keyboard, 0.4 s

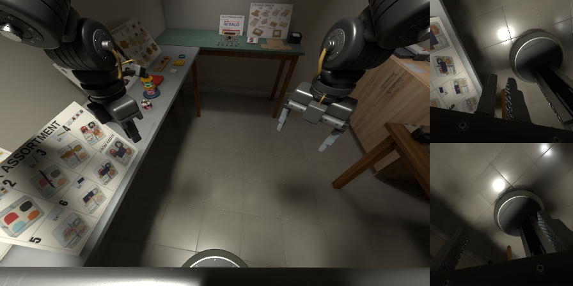R 221 305 282, 0 100 0, 76 0 -64, 99. L -209 306 283, 0 100 0, 76 0 -64, 14. Base. Head 0 50. Camera 618, 0 77 64, 100 0 0

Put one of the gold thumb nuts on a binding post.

B 125 -6 -5.6
